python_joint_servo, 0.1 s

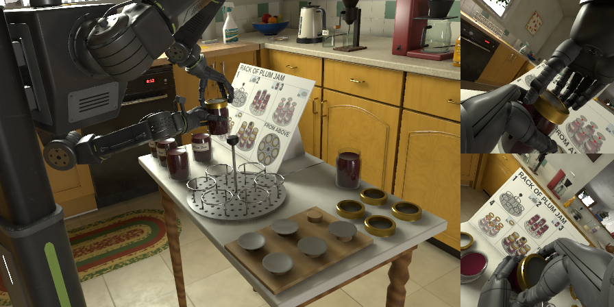R joints 122 11 -131 119 69 -67 127, 467 -49 218, -1 -3 -100, 95 -30 0, 70, tips 13 0 105, 17 83 106, 3 83 105, -11 80 103, -23 80 90. L joints 4 4 -52 108 -63 -56 147, 479 -61 176, 75 -64 -17, -65 -76 -2, 58, tips 13 1 105, 17 -69 105, 3 -70 105, -11 -72 102, -24 -72 91. Torso joints 731. Base. Camera -354 -848 532, 68 62 -39, 65 -75 -7
right.servo_j([2.122, 0.197, -2.284, 2.072, 1.207, -1.172, 2.219])
right.gripper.move(0.070)
right.move_thumb(0.013, 0.000, 0.105)
right.move_index(0.017, 0.083, 0.106)
right.move_middle(0.003, 0.083, 0.105)
right.move_ring(-0.011, 0.080, 0.103)
right.move_little(-0.023, 0.080, 0.090)
left.servo_j([0.069, 0.070, -0.912, 1.885, -1.096, -0.975, 2.559])
left.gripper.move(0.058)
left.move_thumb(0.013, 0.001, 0.105)
left.move_index(0.017, -0.069, 0.105)
left.move_middle(0.003, -0.070, 0.105)
left.move_ring(-0.011, -0.072, 0.102)
left.move_little(-0.024, -0.072, 0.091)
torso.move(0.731)
base.move(0.000, 0.000, 0.000)

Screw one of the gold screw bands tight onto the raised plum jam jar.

right.servo_j([2.087, 0.446, -2.288, 2.172, 0.921, -0.866, 1.692])
right.gripper.move(0.080)
right.move_thumb(0.013, -0.008, 0.105)
right.move_index(0.018, 0.090, 0.104)
right.move_middle(0.003, 0.086, 0.105)
right.move_ring(-0.011, 0.086, 0.102)
right.move_little(-0.024, 0.085, 0.087)
left.servo_j([0.124, 0.216, -0.913, 1.955, -0.863, -0.809, 2.491])
left.gripper.move(0.043)
left.move_thumb(0.013, -0.039, 0.103)
left.move_index(0.017, -0.044, 0.100)
left.move_middle(0.004, -0.057, 0.102)
left.move_ring(-0.011, -0.064, 0.102)
left.move_little(-0.022, -0.064, 0.092)
